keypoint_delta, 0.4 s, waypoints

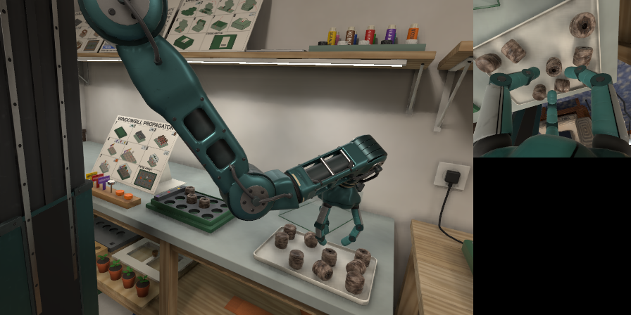R 266 337 616, -1 100 0, 12 0 -99, 48, tips 0 -32 152, 28 16 153, -28 16 153. Base. Camera 421, 2 24 97, 100 -7 0

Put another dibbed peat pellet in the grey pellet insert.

R503544498505500500498499500t500500500i500500500m500500500 B500500500
